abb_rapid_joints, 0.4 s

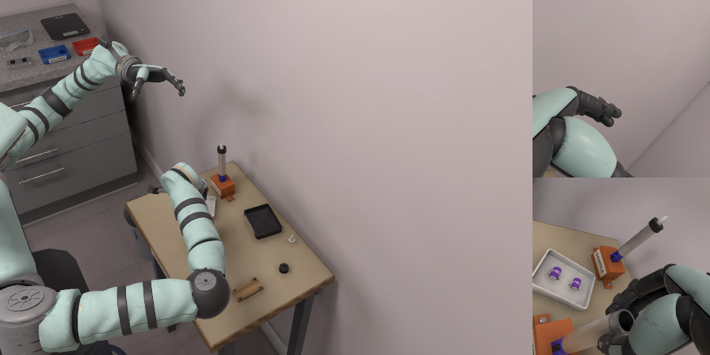R joints 88 43 -68 104 86 -78 68, 514 8 983, -1 -1 -100, 79 62 -1, 15, tips 12 26 104, 20 53 105, 6 53 104. L joints 69 59 -16 108 -83 51 -119, 469 74 1316, -31 -95 -4, -95 31 -3, 81, tips 13 10 103, 18 -89 104, 3 -89 105. Torso joints 226. Base. Camera 173 -765 1905, 42 58 -70, 84 -55 5
T_ROB_R: MoveAbsJ [88.4,42.9,-67.5,104.2,85.9,-78.3,67.9], vmax, fine, tool0;
T_ROB_R: g_MoveTo 14.8;
T_ROB_R: Set_thumb [12.1,25.7,103.7];
T_ROB_R: Set_index [20.3,53.4,105.0];
T_ROB_R: Set_middle [5.5,52.8,104.1];
T_ROB_L: MoveAbsJ [69.2,59.3,-16.5,108.0,-82.5,51.0,-118.9], vmax, fine, tool0;
T_ROB_L: g_MoveTo 80.6;
T_ROB_L: Set_thumb [12.7,10.3,103.3];
T_ROB_L: Set_index [17.8,-89.0,104.3];
T_ROB_L: Set_middle [3.4,-89.5,105.3];
Set_torso [225.6];
Set_base [0.0,0.0,0.0];

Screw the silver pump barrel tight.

T_ROB_R: MoveAbsJ [104.1,32.9,-82.6,100.0,96.7,-108.5,138.9], vmax, fine, tool0;
T_ROB_R: g_MoveTo 0.0;
T_ROB_R: Set_thumb [14.4,36.1,100.5];
T_ROB_R: Set_index [18.9,47.0,103.0];
T_ROB_R: Set_middle [5.3,49.4,103.0];
T_ROB_L: MoveAbsJ [69.4,59.4,-16.4,108.0,-82.6,51.1,-118.8], vmax, fine, tool0;
Set_torso [224.3];
Set_base [0.0,-0.2,0.0];
